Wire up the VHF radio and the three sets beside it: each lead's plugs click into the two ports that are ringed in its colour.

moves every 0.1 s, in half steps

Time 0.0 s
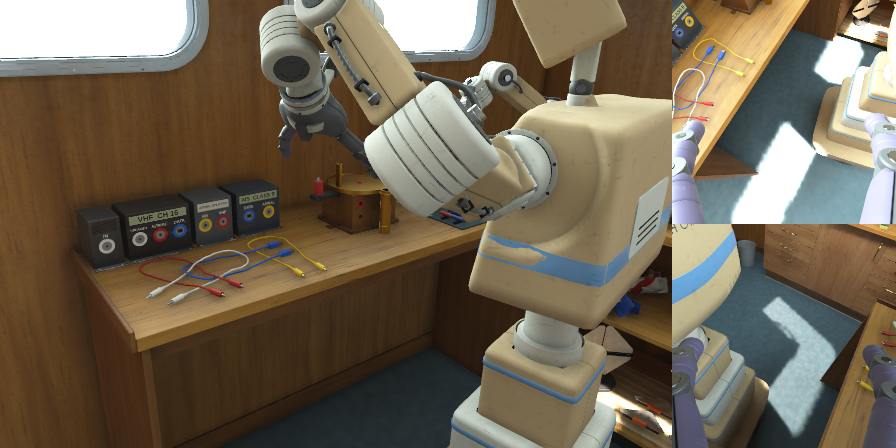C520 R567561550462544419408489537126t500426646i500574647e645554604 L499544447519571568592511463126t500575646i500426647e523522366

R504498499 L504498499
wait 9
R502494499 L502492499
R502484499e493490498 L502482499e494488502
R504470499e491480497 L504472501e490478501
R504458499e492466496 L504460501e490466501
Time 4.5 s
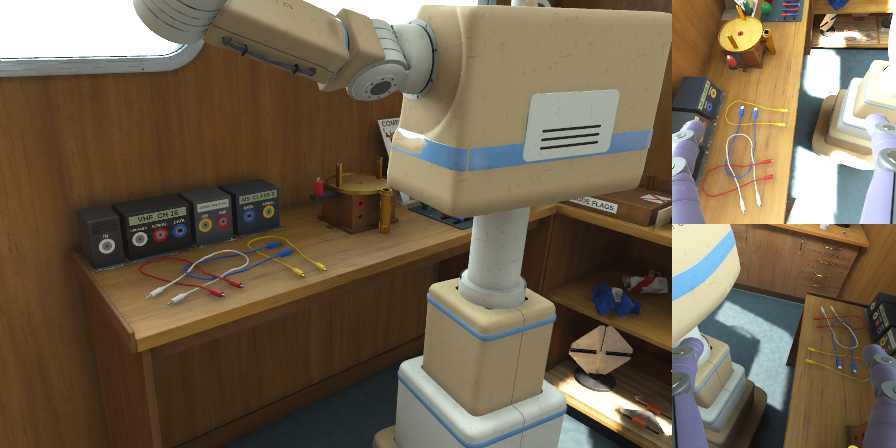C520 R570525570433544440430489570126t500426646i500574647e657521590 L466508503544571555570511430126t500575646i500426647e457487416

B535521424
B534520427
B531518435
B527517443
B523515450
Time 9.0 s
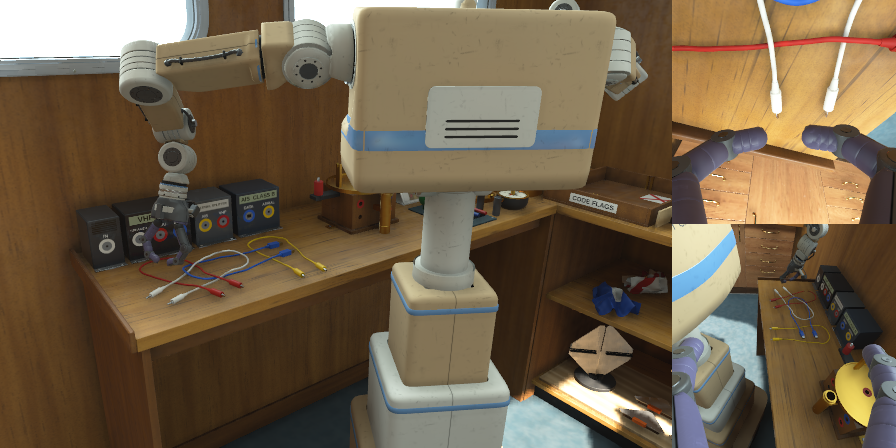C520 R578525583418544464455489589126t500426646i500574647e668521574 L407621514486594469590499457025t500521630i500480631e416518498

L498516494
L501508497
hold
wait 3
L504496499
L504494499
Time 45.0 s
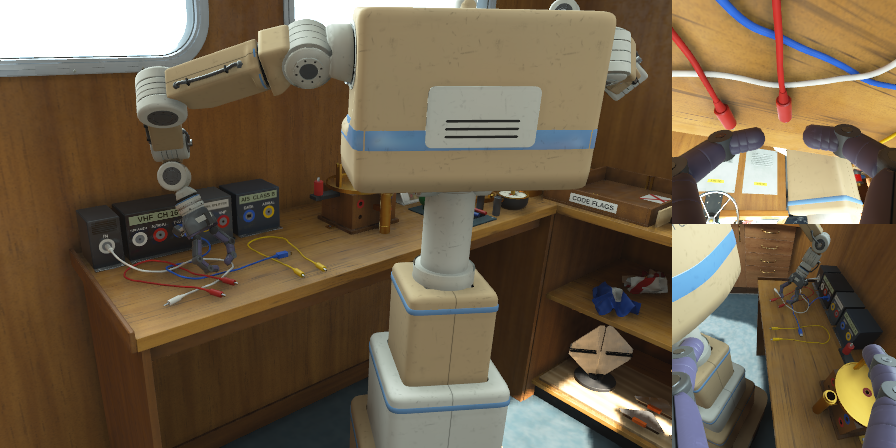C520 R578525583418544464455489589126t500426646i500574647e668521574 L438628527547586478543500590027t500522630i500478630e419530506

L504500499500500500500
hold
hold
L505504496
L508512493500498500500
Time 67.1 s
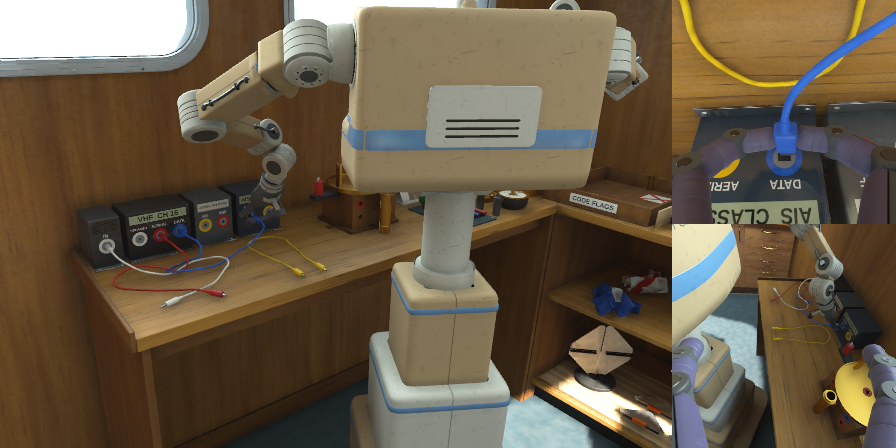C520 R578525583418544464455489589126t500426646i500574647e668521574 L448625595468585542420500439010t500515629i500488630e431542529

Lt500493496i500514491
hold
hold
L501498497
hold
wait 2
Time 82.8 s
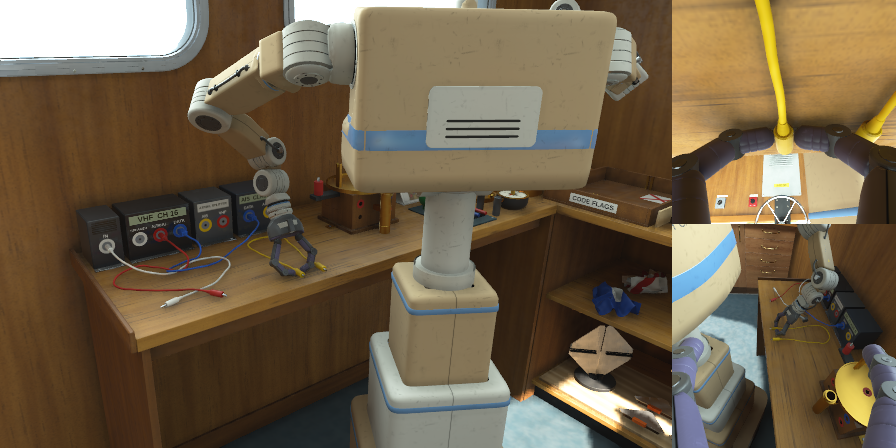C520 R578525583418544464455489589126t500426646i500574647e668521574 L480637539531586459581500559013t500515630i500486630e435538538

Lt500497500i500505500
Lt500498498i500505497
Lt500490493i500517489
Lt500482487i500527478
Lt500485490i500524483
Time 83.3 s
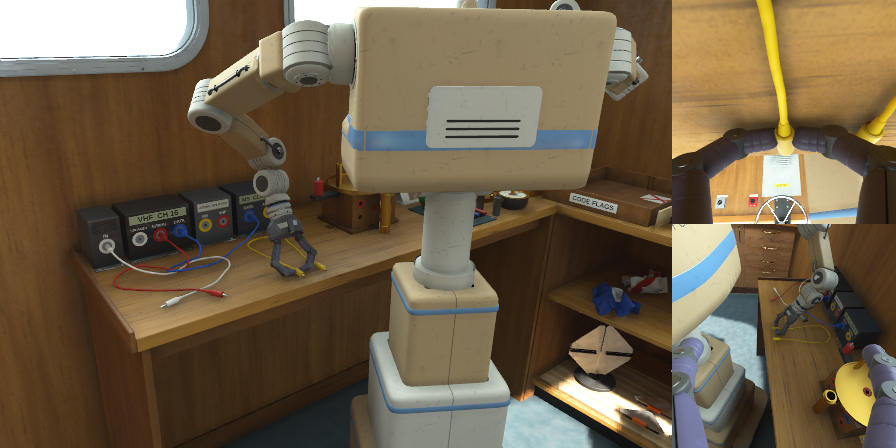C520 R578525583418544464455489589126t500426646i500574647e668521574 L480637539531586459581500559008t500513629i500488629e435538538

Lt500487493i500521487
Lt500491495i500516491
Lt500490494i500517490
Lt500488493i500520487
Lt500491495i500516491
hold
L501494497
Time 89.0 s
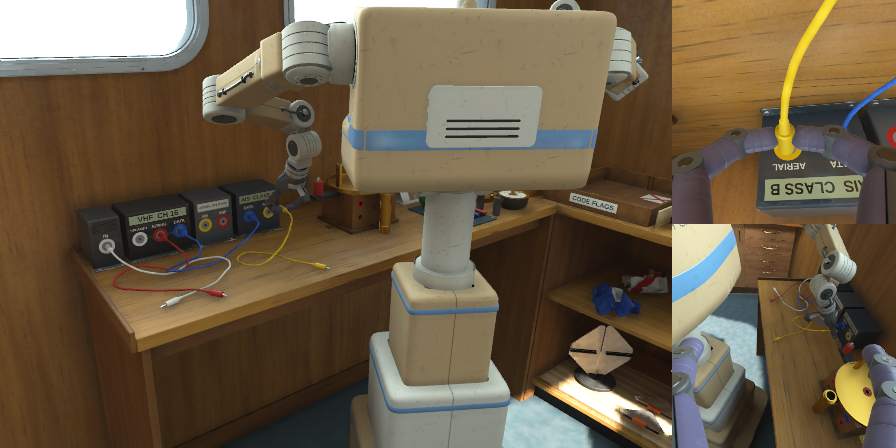C520 R578525583418544464455489589126t500426646i500574647e668521574 L465618598472587541418500443008t500513629i500489630e440535545

L482524529505484503500t500490494i500517489
L478526528503492501500
L479526526t500488493i500520486
L485518518t500485491i500523483
L491508509t500483489i500526480
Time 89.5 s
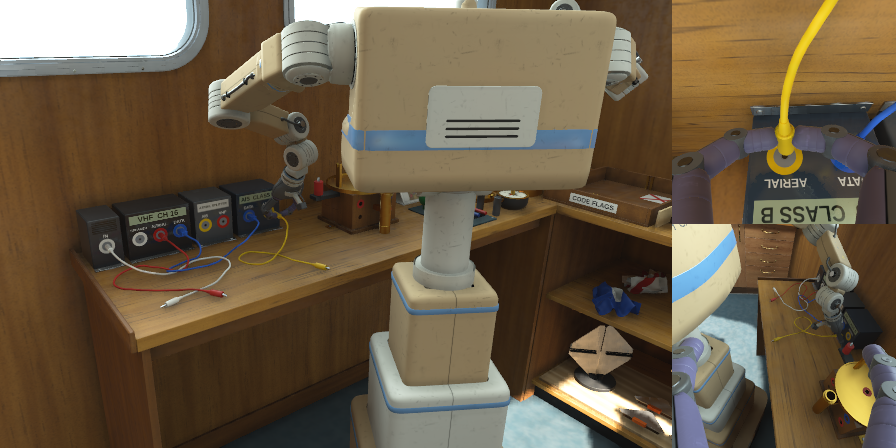C520 R578525583418544464455489589126t500426646i500574647e668521574 L461624605469586540421500439008t500513629i500489630e442538547

L495502504t500484489i500525480
Lt500487492i500521485
Lt500491495i500516490
hold
L499498498
L497498503
L494498508497500499500
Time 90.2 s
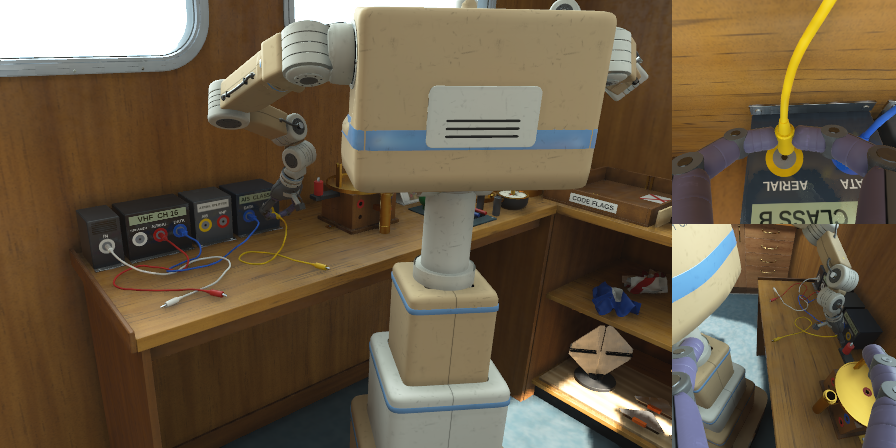C520 R578525583418544464455489589126t500426646i500574647e668521574 L460625606469586541421500439008t500513629i500489630e442538546

L492498513497500497500
L491498516496502495500
L491496511
L492496509
L494496506
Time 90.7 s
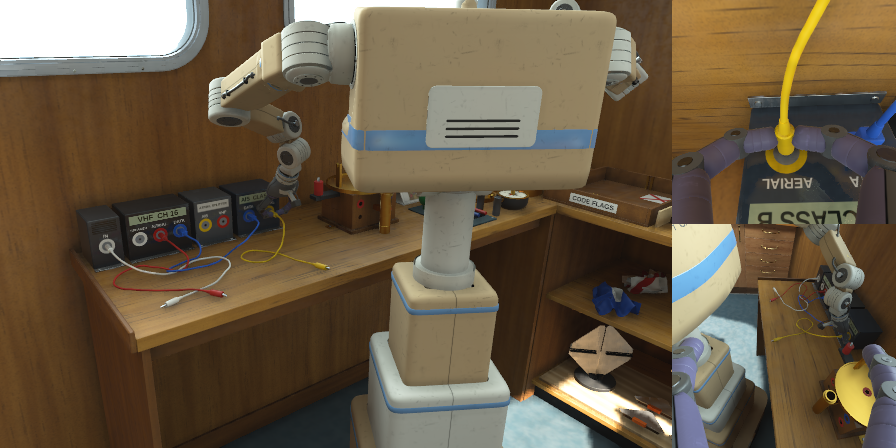C520 R578525583418544464455489589126t500426646i500574647e668521574 L457625610471588539420501440008t500513629i500489630e442537547

L494498506
L492498507t500490494i500517488
L492496509t500488493i500520486
L491496509t500486491i500523483
L489496512t500484489i500526480
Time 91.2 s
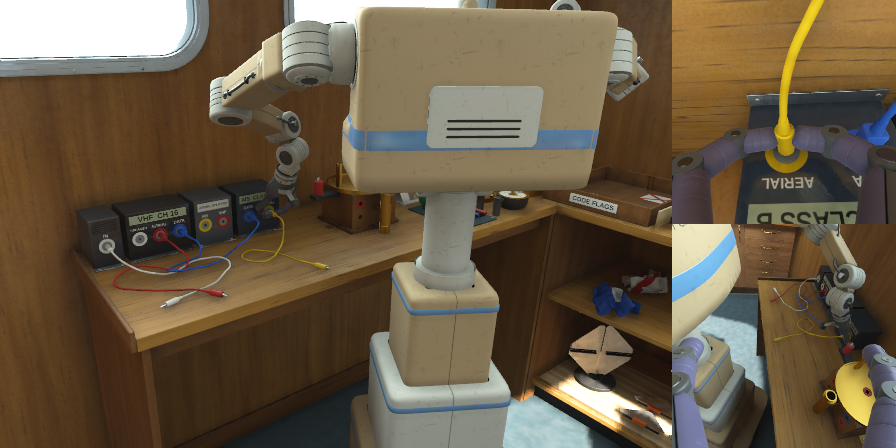C520 R579525583418544464455489589126t500426646i500574647e668521574 L457625611472588538420500440008t500513629i500489630e443537548

L487496513t500482487i500528477
L486494515t500480486i500530474
L486494515t500480485i500530475
L489496512
hold
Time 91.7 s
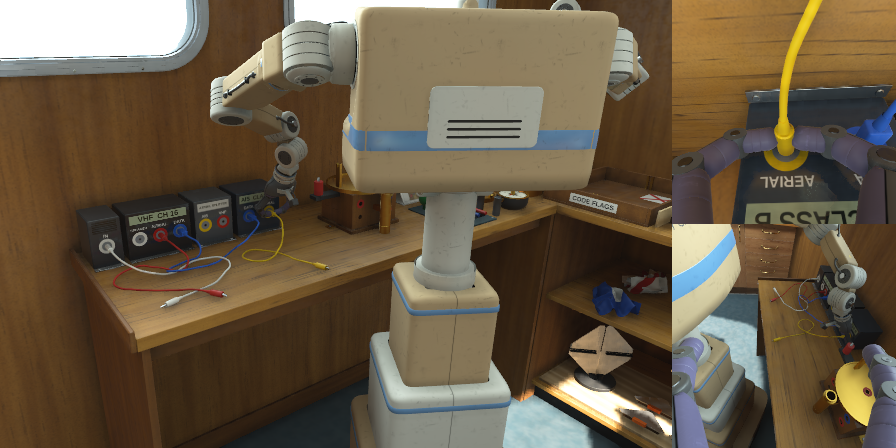C520 R579525583418544464455489589126t500426646i500574647e667521574 L456625612472588538420500440008t500513629i500488630e443537548

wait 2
L492496509t500484489i500525482
L497496505t500494497i500510495
L499496503t500501500i500499500
L503496501500498500500t500503500i500497500
Lt500505500i500495500
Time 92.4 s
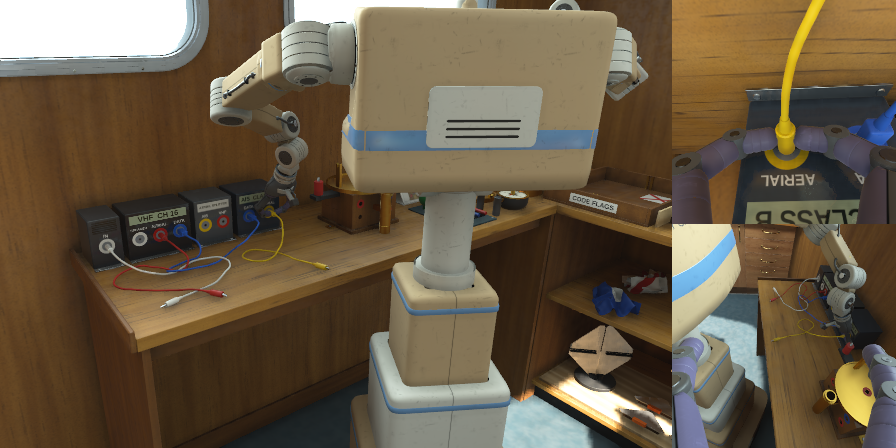C520 R578525584418544464455489589126t500426646i500574647e667521574 L456625612471588539420500440011t500515629i500488630e443537548

Lt500505501i500493501
Lt500504501i500495501
Lt500501501
L501498496
Lt500499500
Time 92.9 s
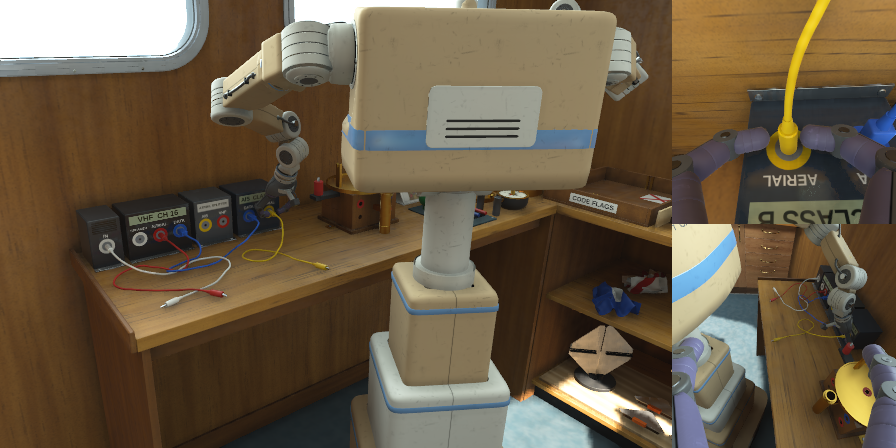C520 R578525583418544464455489589126t500426646i500574647e668521574 L456625612471588538420500439021t500520630i500482630e443537548

hold
hold
L501492496
L502488493
L507480489
L511474484t500503500i500497500
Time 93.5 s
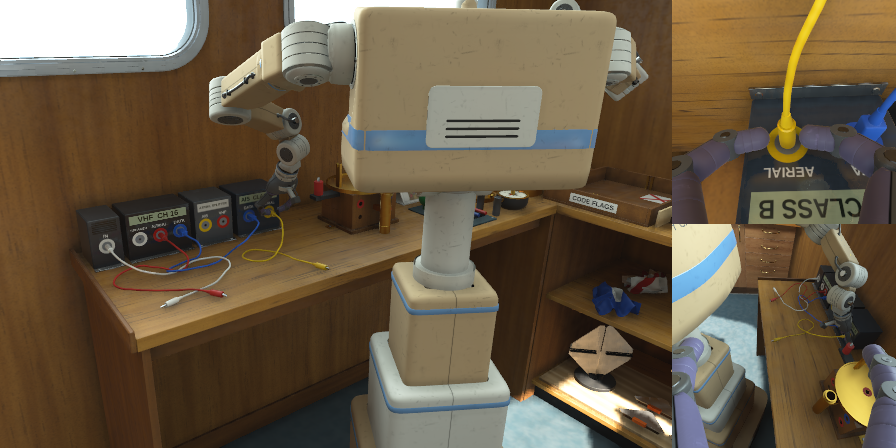C520 R578525583418544464455489589126t500426646i500574647e668521574 L457623611471588539420500440021t500520630i500481630e443536548

L520464472
L529460461500502500500t500502500e495484504
L532462456500508500500e496486501
L531468454500514500500
L528480457500522500500
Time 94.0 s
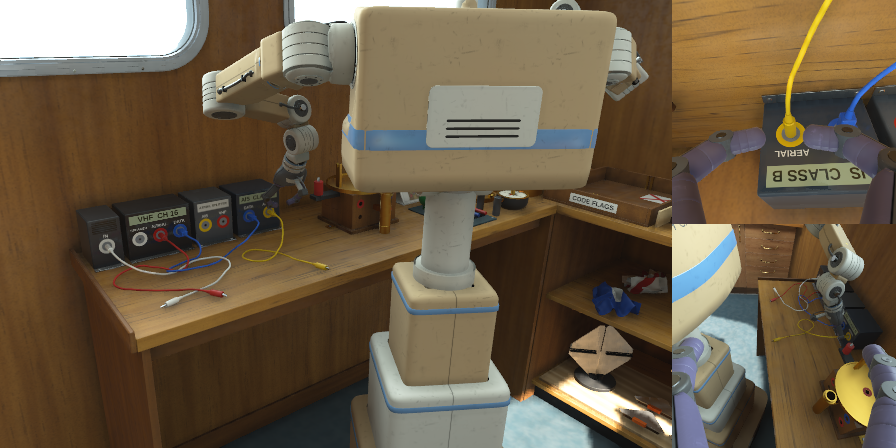C520 R579525583418544464455489589126t500426646i500574647e668521574 L465614601475587541416501446027t500522630i500479630e439533546

L521490463498528501500
L516496467498534501500
L516498472500538500500
L514498472500538500500
L512498473500536500500
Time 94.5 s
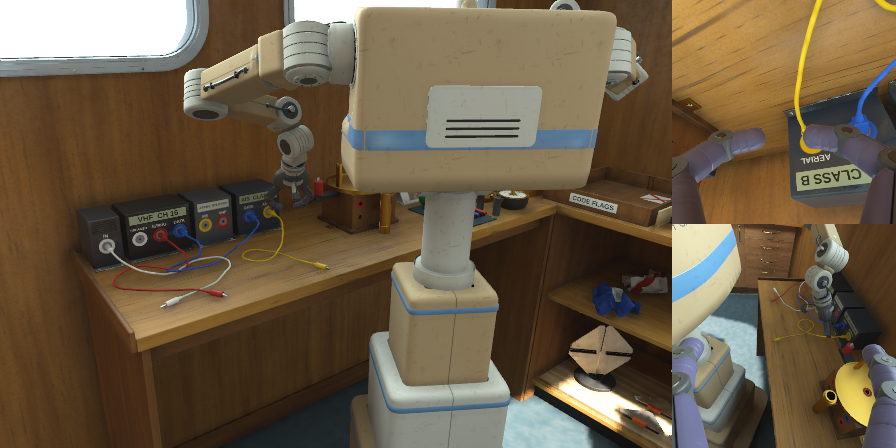C520 R578525583418544464455489589126t500426646i500574647e668521574 L470614593488588547403500476027t500522630i500479630e432532538

L514498472502538499500
L514498472502538499500
L513498475500538500500
L513500475500538500500
L513498475501538497500
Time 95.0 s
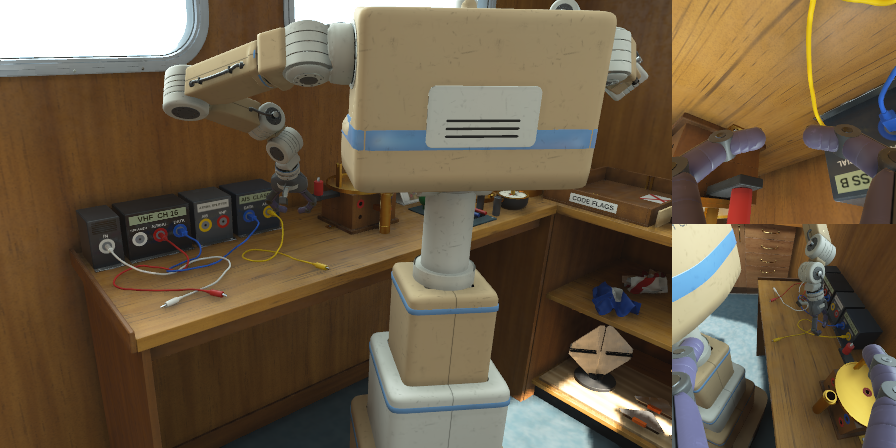C520 R578525583418544464455489589126t500426646i500574647e668521574 L473614586505587548401500511027t500522630i500479630e425530527

L514498472501540497500
L514498472500540500500
L513498475500538500500
L513500475500538500500
L513500475502538499500
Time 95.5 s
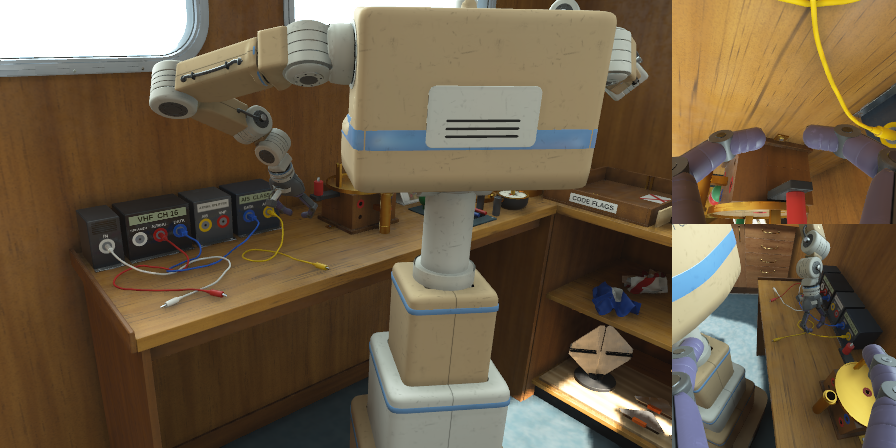C520 R578525583418544464455489589126t500426646i500574647e668521574 L477614580522587544411500545027t500522630i500479630e421527519

L513500475502538499500
L513498475500538500500
L513498475500538500500e498490501
L513500475499538498500e499490503
L511500475500538500500
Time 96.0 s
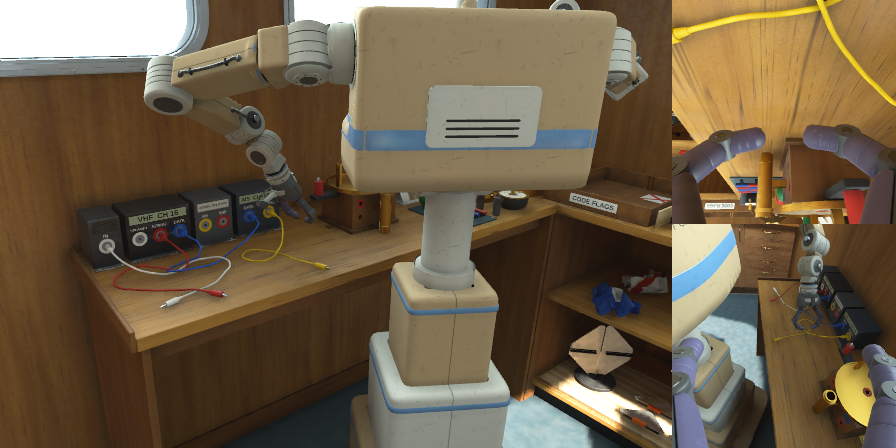C520 R578525583418544464455489589126t500426646i500574647e668521574 L481615573536587534432500573027t500522630i500479630e420525517

L511500475500536500500
L513498477500538500500
L513498477500538500500
L511500477500538500500
L511500477499538498500
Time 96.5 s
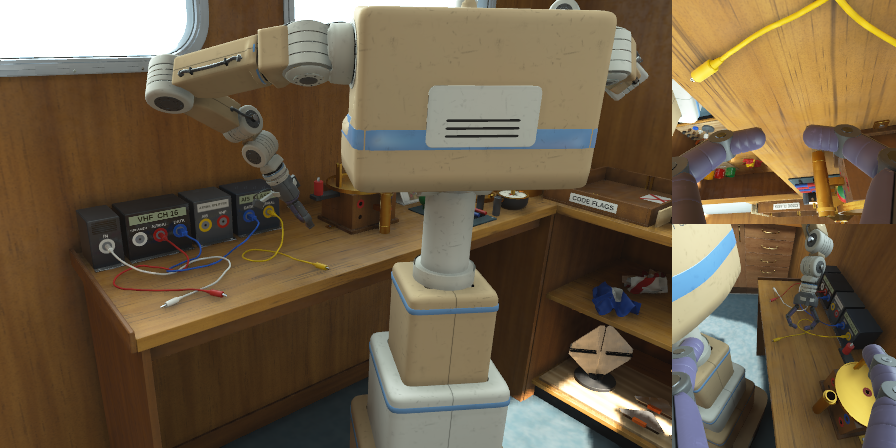C520 R578525583418544464455489589126t500426646i500574647e668521574 L484615567546587519462500592027t500522630i500479630e420525518

L511500477499538498500
L513498477500538500500
L511498477500536500500
L511500477500536500500
L509500478500538500500
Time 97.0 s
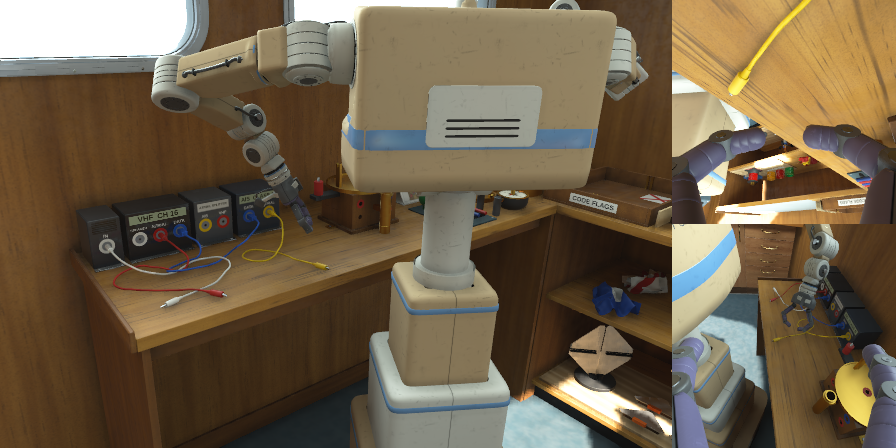C520 R578525583418544464455489589126t500426646i500574647e668521574 L487616560550586502496500600027t500522630i500479630e421525523

L509500478500538500500
L510500480500538500500
L508500480500538500500e517498539
L506500479499538498500
L506502479499538498500
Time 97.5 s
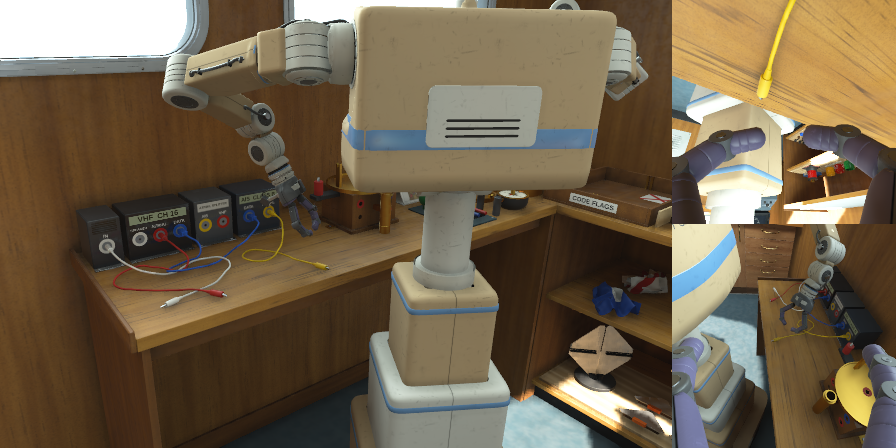C520 R578525583418544464455489589126t500426646i500574647e668521574 L489617555549586484531500595027t500522630i500479630e425525530

L504504482500536500500
L501508483500534500500
L501518485500528500500
L504528486500522500500
L506536487498514501500
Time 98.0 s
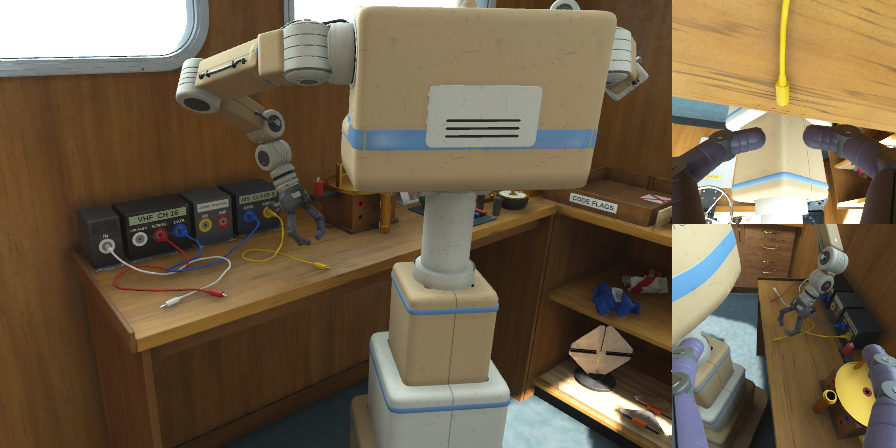C520 R578525583418544464455489589126t500426646i500574647e668521574 L489622551543586472555500584027t500522630i500479630e430527537

L509538489500506500500
L508528491
L504518494
L501508497
hold
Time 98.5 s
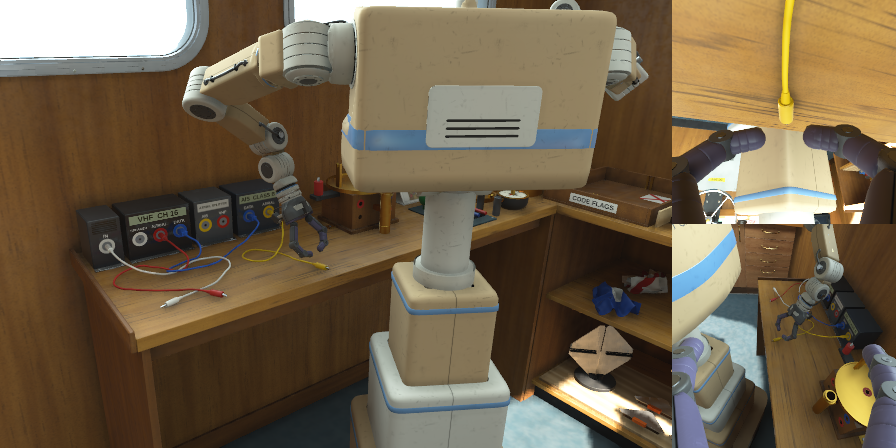C520 R578525583418544464455489589126t500426646i500574647e668521574 L490628550543586471556500583027t500522630i500479630e432532539

hold
L505504496
L509514495
L512524492500502500500
L512528492
L508528493
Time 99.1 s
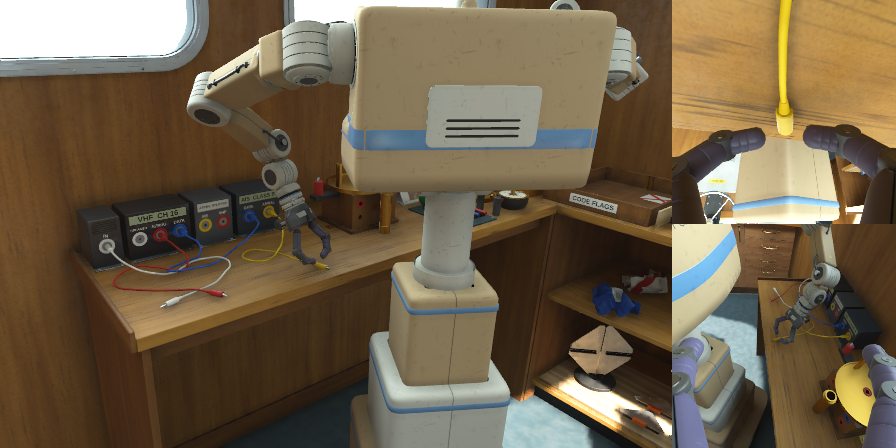C520 R578525583418544464455489589126t500426646i500574647e668521574 L493633549543585471557500582027t500522630i500479630e435535540

L505522496501500502500
L501516497
L499508498
hold
hold
hold
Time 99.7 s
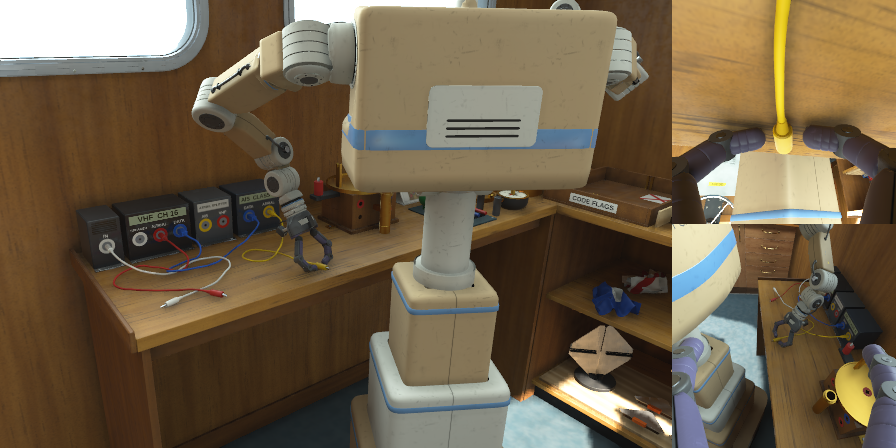C520 R578525583418544464455489589126t500426646i500574647e668521574 L493637548542586471557500582027t500522630i500479630e437537541

Lt500494500i500505500
hold
hold
Lt500498500i500504500
Lt500498501i500504501
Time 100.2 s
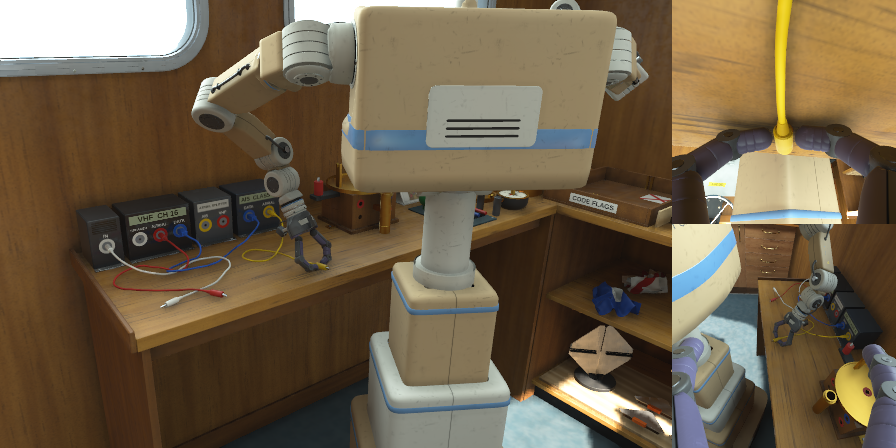C520 R578525583418544464455489589126t500426646i500574647e668521574 L493637548542586471557500582015t500516629i500484630e437537541

Lt500503501i500504501
Li500504500
L501500497i500505500
Li500505500
Lt500500501i500500501
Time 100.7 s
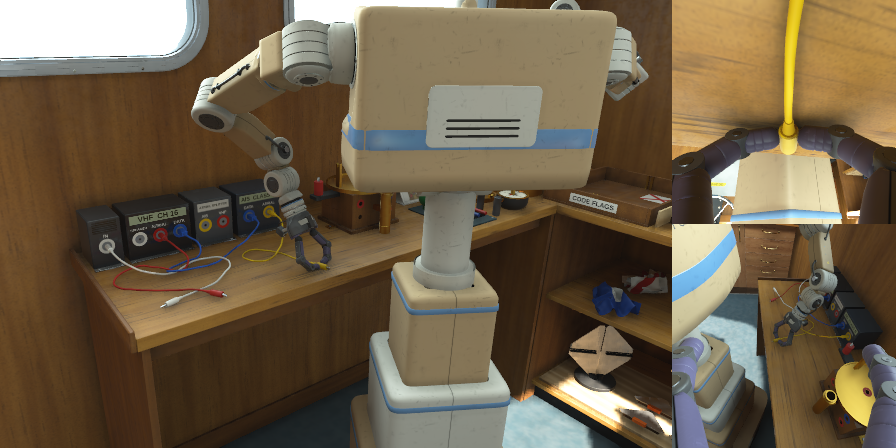C520 R578525583418544464455489589126t500426646i500574647e668521574 L493637548542586471557500582011t500518629i500490630e437537541

Lt500491496i500511493
Lt500483490i500522483
Lt500481488i500526479
Lt500485491i500523483
Lt500483489i500526480
Lt500481487i500528476
Lt500481486i500529474
Lt500482488i500528477
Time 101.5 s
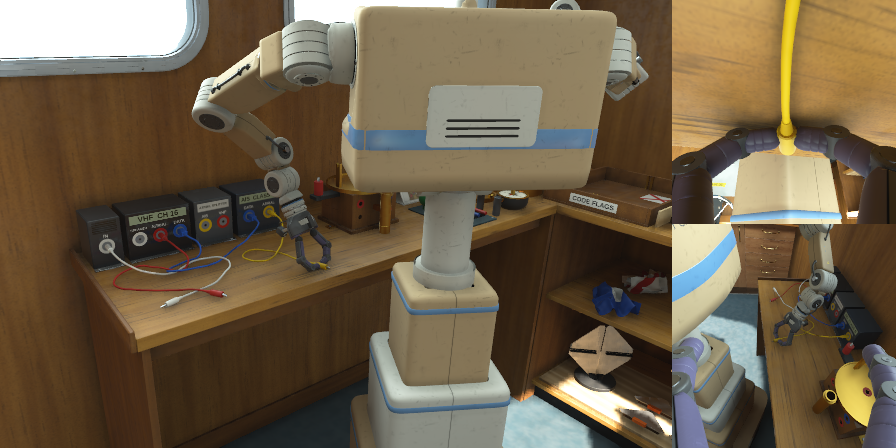C520 R578525583418544464455489589126t500426646i500574647e668521574 L493637548542586471557500582008t500514629i500490630e437538541

Lt500485491i500524482
L499496496t500489493i500519486
L499494496
L501482497t500492496i500515491
L502466499
L500454500500498500500
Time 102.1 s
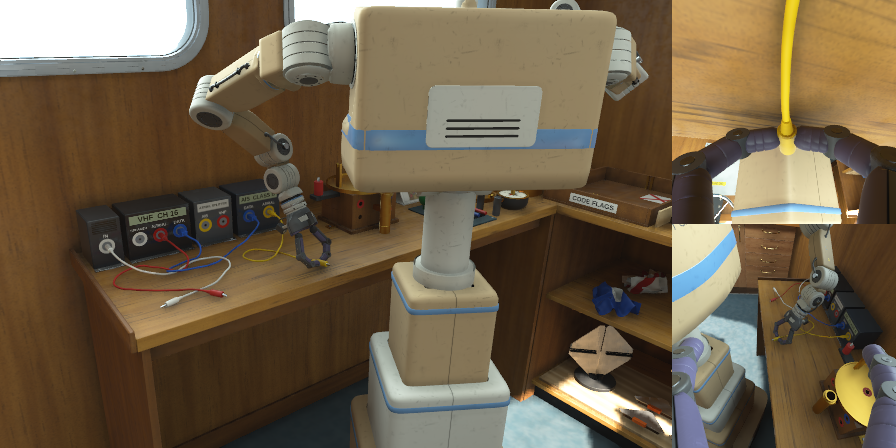C520 R578525583418544464455489589126t500426646i500574647e668521574 L493634548542586471557500582008t500515629i500490630e435536540

L498442501500494500500
L496442501500490500500
L491450505499482498500t500490494i500516489
L486462509499474498500t500491495
L484472508500468500500t500492495i500514490e475480470
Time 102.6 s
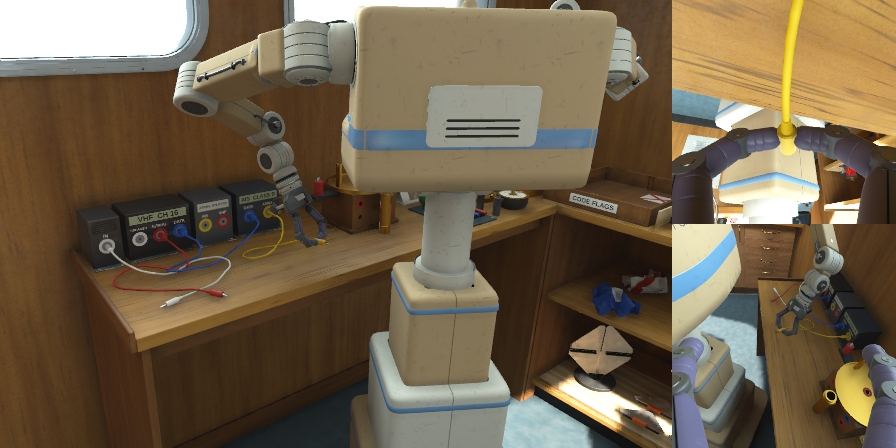C520 R578525583418544464455489589126t500426646i500574647e668521574 L491621550546586477545500589008t500515629i500490630e428528534

L482480510500464500500
L481484513500462500500
L479486511499462498500
L479486511499462498500
L479486511500462500500
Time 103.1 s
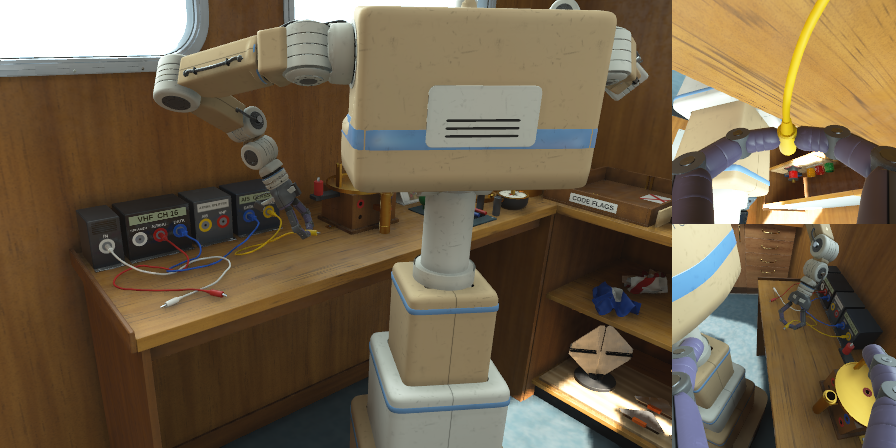C520 R578525583418544464455489589126t500426646i500574647e668521574 L486617554551586494512500599008t500515629i500490630e422525523

L479486511500462500500
L479488511500462500500
L477490512502462499500
L475488513502462499500
L474490511500462500500
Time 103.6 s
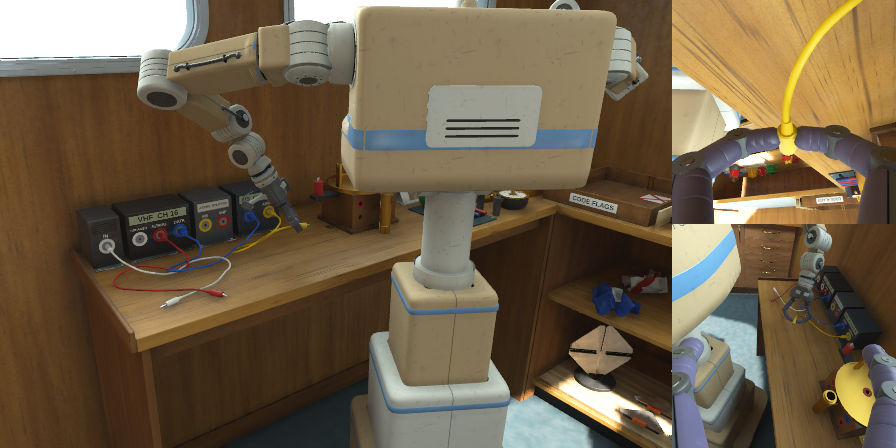C520 R578525583418544464455489589126t500426646i500574647e668521574 L479614558550586512476500597008t500515629i500490630e418522512

L474490511500462500500
L472490511500462500500
L472492511500464500500
L472492510501464502500
L472494510501462502500
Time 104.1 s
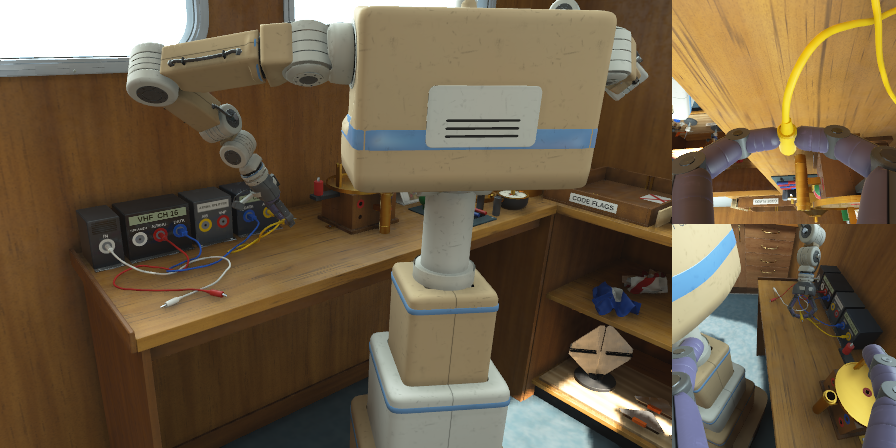C520 R578525583418544464455489589126t500426646i500574647e668521574 L471613562543586528444500583008t500515629i500490630e416519505

L472494510502462499500
L470494510502462499500
L469494508500462500500
L469496508500462500500
L468496506501462502500
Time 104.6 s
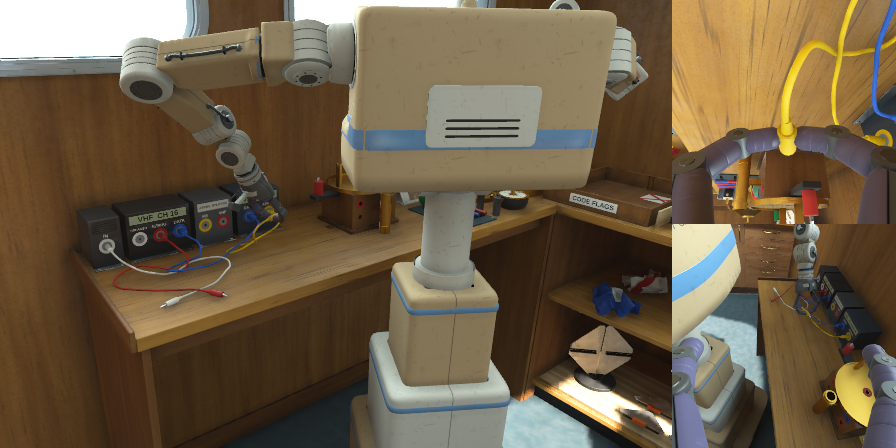C520 R578525583418544464455489589126t500426646i500574647e668521574 L462612565531586542419500559008t500515629i500490630e416517500

L468496506501462502500
L468498506500464500500
L468498504500462500500
L466498505501462502500
L467500503501462502500
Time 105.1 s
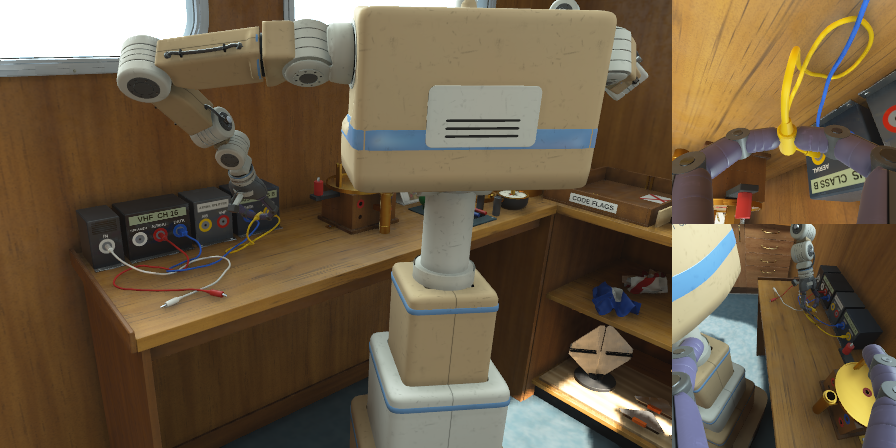C520 R578525583418544464455489589126t500426646i500574647e668521574 L453612568514586549404500527008t500515629i500490630e415516498

L469500502502462499500
L467502503500462500500
L467502503501464502500
L466502501501464502500
L466502499500462500500
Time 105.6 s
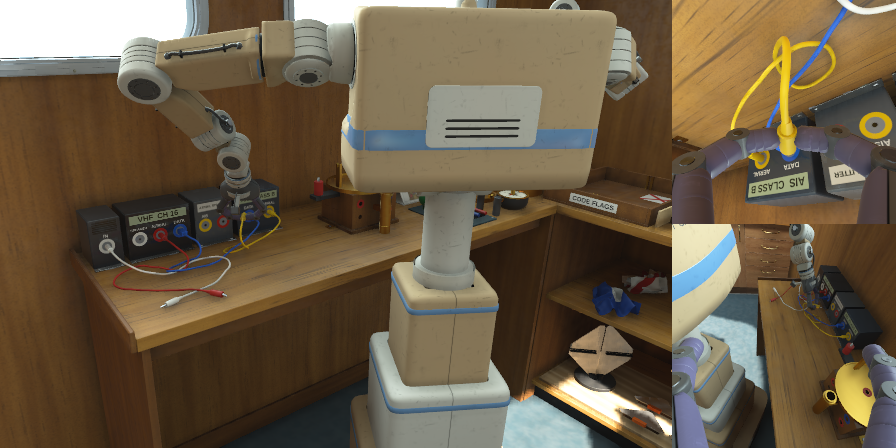C520 R578525583418544464455489589126t500426646i500574647e668521574 L443613569496586551400500492008t500515629i500490630e416517498

L468504498500462500500
L468504498501462502500
L468506498501464502500
L467506496500462500500
L468508498500464500500e503508527
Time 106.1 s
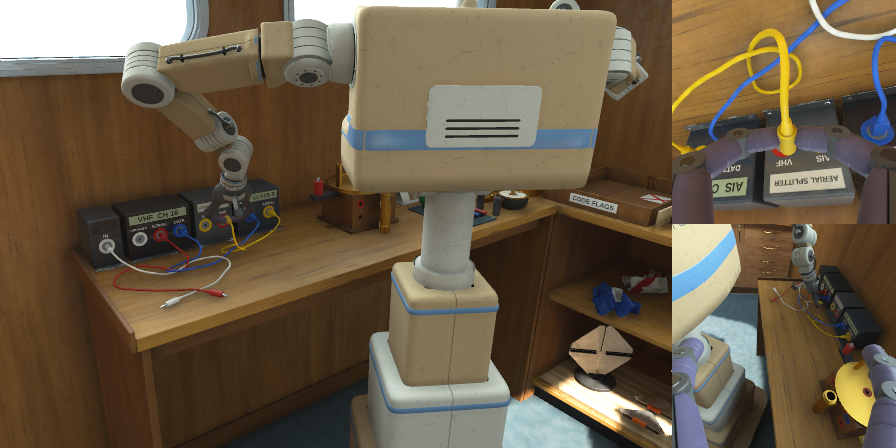C520 R578525583418544464455489589126t500426646i500574647e668521574 L433615568478586547409500458008t500515629i500490630e416519501

L467510503500468500500
L469514508501474502500
L471522514498480501500
L473526520498488501500
L477526525
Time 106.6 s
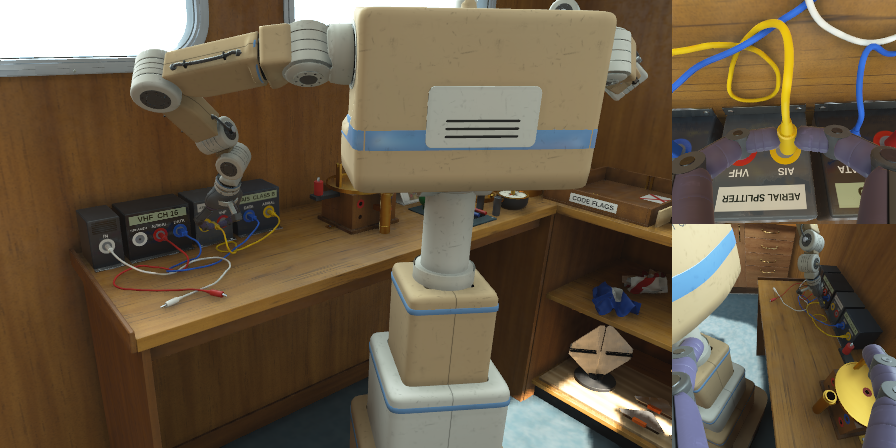C520 R578525583418544464455489589126t500426646i500574647e668521574 L424621572469586541421500439008t500515629i500490630e417523509

L484522520
L492514513
L496506506
L499500503502500499500
hold
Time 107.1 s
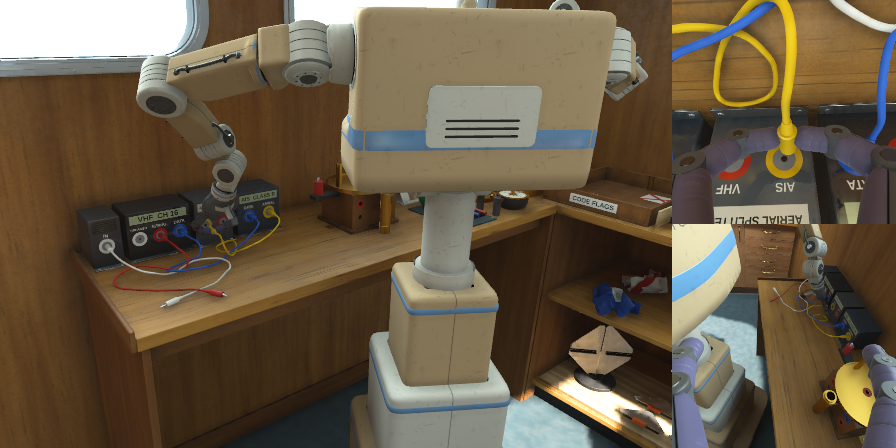C520 R578525583418544464455489589126t500426646i500574647e668521574 L421625576469586541421500439008t500515629i500490630e418525512

hold
L501496497
L500496500
L499496504
L497498511
L495498516
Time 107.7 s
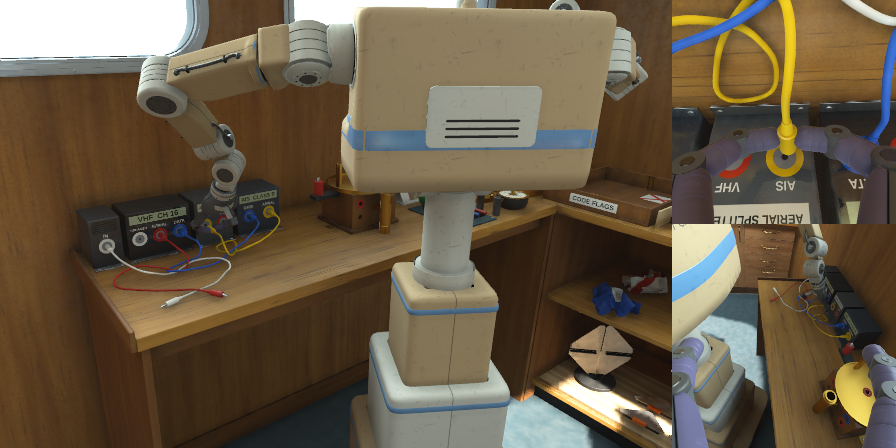C520 R578525583418544464455489589126t500426646i500574647e668521574 L421625577469586541421500439008t500515629i500490630e419525512

L491498518
L492498515
L493498511
L496496506
L496496506
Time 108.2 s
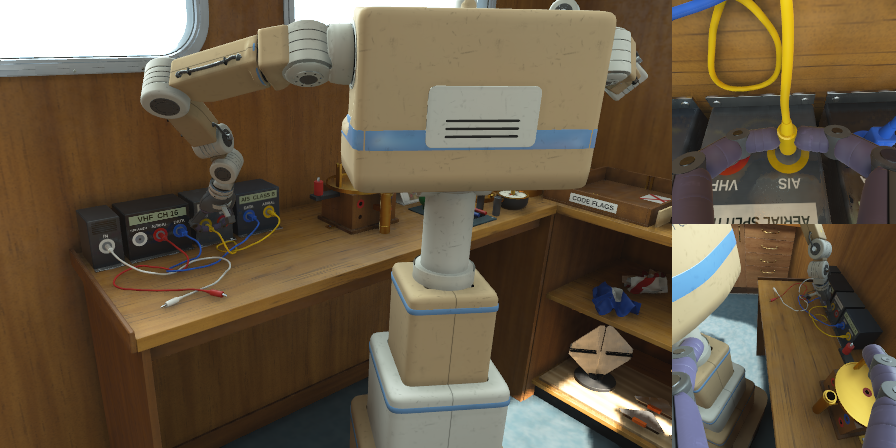C520 R578525583418544464455489589126t500426646i500574647e668521574 L419625581469586541421500439008t500515629i500490630e419526514

L494496506t500490495i500518488
L492496509t500487493i500520485
L491496509t500485491i500523482
L489496512t500483489i500526479
L489496512t500482488i500528476
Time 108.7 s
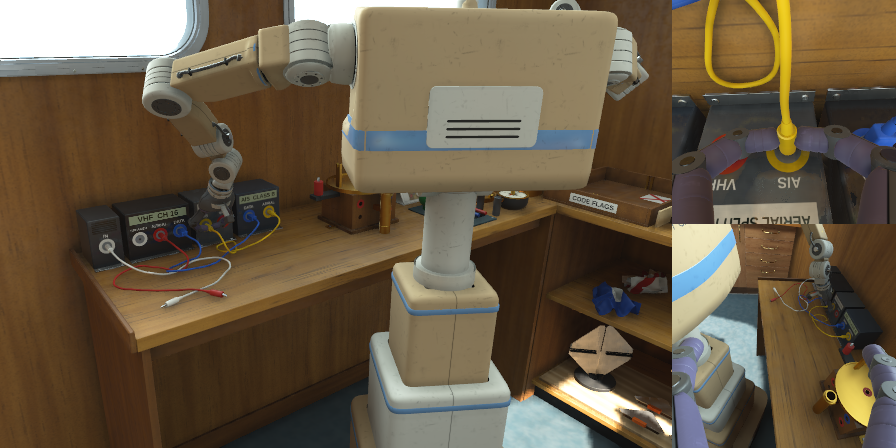C520 R578525583418544464455489589126t500426646i500574647e668521574 L418626581469586540421500439008t500515628i500490629e419526515

L488494515t500481487i500529475
L487494517
L485494518503500501500
L485494520
hold
